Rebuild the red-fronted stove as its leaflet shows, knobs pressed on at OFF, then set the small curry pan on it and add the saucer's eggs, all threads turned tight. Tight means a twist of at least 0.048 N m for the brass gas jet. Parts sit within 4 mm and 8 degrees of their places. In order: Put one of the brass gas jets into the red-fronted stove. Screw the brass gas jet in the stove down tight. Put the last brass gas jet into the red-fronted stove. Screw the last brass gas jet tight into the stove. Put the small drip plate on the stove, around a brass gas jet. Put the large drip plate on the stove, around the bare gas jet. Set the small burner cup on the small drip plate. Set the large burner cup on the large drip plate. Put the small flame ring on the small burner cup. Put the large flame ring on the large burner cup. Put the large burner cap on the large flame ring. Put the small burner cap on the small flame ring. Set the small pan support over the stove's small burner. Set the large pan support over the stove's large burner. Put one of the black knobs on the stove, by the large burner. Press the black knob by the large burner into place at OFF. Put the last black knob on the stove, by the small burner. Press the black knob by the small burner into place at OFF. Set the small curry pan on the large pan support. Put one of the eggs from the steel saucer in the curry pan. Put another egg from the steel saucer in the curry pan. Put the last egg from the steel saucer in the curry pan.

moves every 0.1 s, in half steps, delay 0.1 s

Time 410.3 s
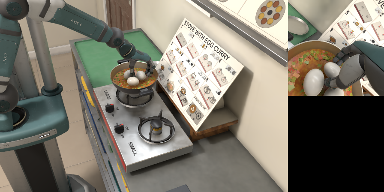C539 R498676505500600502592500540047t515516625i521578625m504578625e404580457

R500476500
R499460499
R497448497
R495444486500502500500
R490446471500504500500
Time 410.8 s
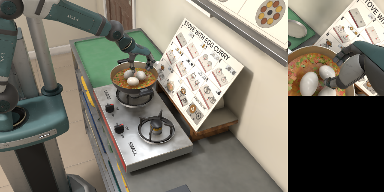C539 R498669504500600502592500540047t515516625i521578625m504578625e401578455

R479454444500508500500
R469460418500512500500
R463466402499516501500
R462472397499518501500
R463480396497518500500
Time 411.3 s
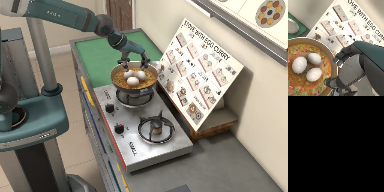C539 R491657487500600502595499530047t515516625i521578625m504578625e387575448

R465484395497520500500
R465484392499522501500
R466482396499522501500
R472484412499518501500
R478486434499514501500
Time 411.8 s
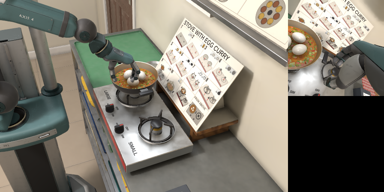C539 R482652462501600501599499512047t515516625i521578625m504578625e371574443

R490492458499508501500
hold
hold
hold
hold
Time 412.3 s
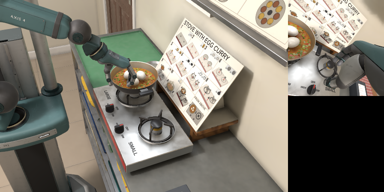C539 R480651455500600500600500507047t515516625i521578625m504578625e366574443

hold
hold
hold
hold
hold
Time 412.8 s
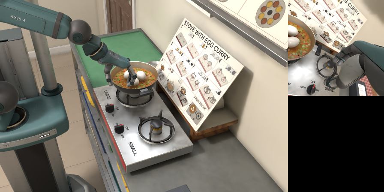C539 R480651455500600500600500507047t515516625i521578625m504578625e366574443

hold
hold
hold
hold
hold
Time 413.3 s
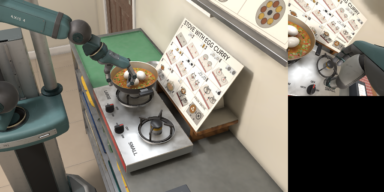C539 R480651455500600500600500507047t515516625i521578625m504578625e366574443

done
